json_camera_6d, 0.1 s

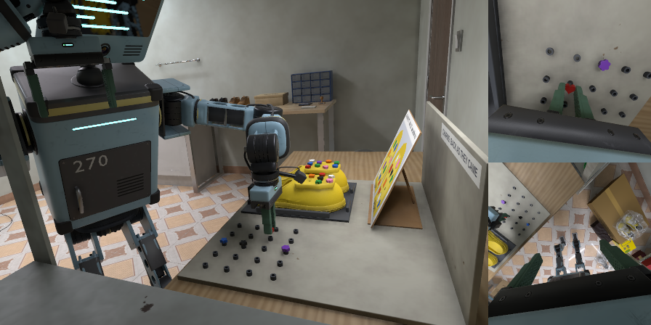R -312 -107 602, 10 96 27, -78 25 -58, 110. L 66 166 818, 10 96 26, -38 28 -88, 18. Base. Camera 440, -10 -96 -28
{"right": {"position": [-0.312, -0.107, 0.602], "rotation": [0.621, 0.155, -0.768, -0.778, 0.246, -0.579], "gripper": 0.110}, "left": {"position": [0.066, 0.166, 0.818], "rotation": [0.919, 0.015, -0.394, -0.382, 0.281, -0.880], "gripper": 0.018}, "base": [0.000, 0.000, 0.000]}

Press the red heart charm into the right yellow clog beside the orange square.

{"right": {"position": [-0.312, -0.107, 0.602], "rotation": [0.621, 0.155, -0.769, -0.778, 0.246, -0.579], "gripper": 0.110}, "left": {"position": [0.072, 0.129, 0.823], "rotation": [0.919, 0.015, -0.394, -0.382, 0.281, -0.881], "gripper": 0.000}, "base": [0.000, 0.000, 0.000]}
